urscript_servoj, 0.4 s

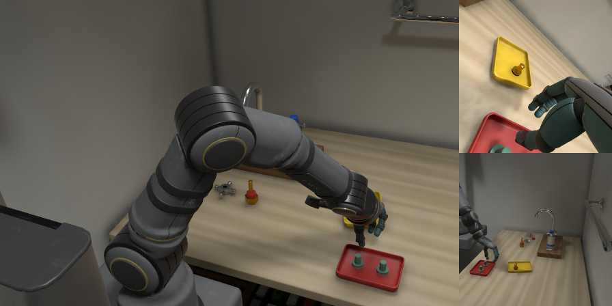R joints -92 -24 -138 122 37 8 -70, 393 -279 56, 3 -2 -100, 95 -30 3, 31, tips 12 17 104, 18 61 105, 4 61 105. Torso joints 461. Base. Camera -385 -404 763, 74 40 -54, 43 -90 -8
servoj([-1.6136, -0.4274, -2.4048, 2.1260, 0.6409, 0.1405, -1.2267])
rq_move(157)
set_thumb([0.012, 0.017, 0.104])
set_index([0.018, 0.061, 0.105])
set_middle([0.004, 0.061, 0.105])
set_torso([0.461])
set_base([0.000, 0.000, 0.0000])

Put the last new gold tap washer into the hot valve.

servoj([-1.9807, -0.4824, -2.5835, 1.9541, 0.0580, 0.1617, -0.4900])
rq_move(154)
set_thumb([0.013, 0.017, 0.104])
set_base([0.000, 0.000, 0.0001])
